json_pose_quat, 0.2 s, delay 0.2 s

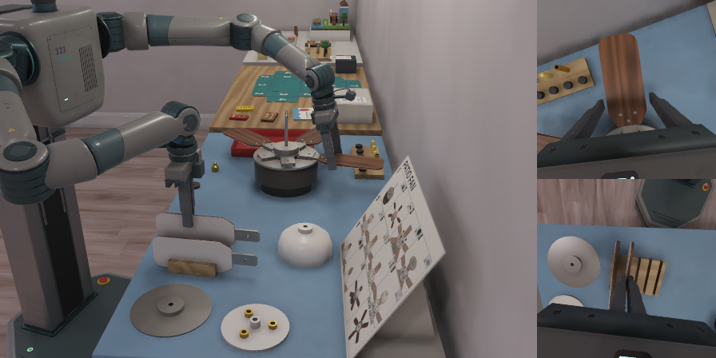R 568 -215 123, 0 0 -100, -15 99 0, 5. L 805 296 111, 22 2 -98, 8 -100 0, 104. Base. Camera 1147 -1210 771, -32 85 -43, 94 34 -1
{"right": {"position": [0.568, -0.215, 0.123], "rotation": [0.002, -0.077, 0.997, -0.001], "gripper": 0.005}, "left": {"position": [0.805, 0.296, 0.111], "rotation": [0.005, -0.993, -0.039, -0.109], "gripper": 0.104}, "base": [0.000, 0.000, 0.000]}

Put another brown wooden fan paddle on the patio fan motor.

{"right": {"position": [0.548, -0.156, 0.193], "rotation": [-0.008, -0.067, 0.985, 0.161], "gripper": 0.000}, "left": {"position": [0.800, 0.296, 0.141], "rotation": [0.005, -0.993, -0.040, -0.108]}}
